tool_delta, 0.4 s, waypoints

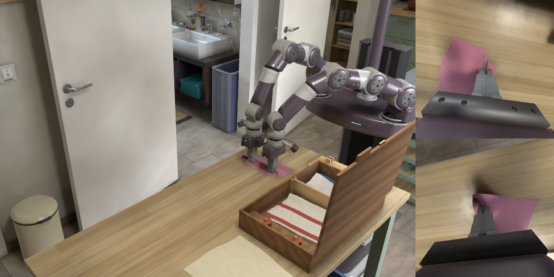R 191 931 1544, -1 100 0, 72 0 69, 2. L 267 935 1463, -1 100 -1, -73 -1 -69, 3. Base. Camera 953, 0 47 88, 100 0 0

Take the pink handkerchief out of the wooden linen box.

R500500502500500500511 L500500502499500500510 B500500500
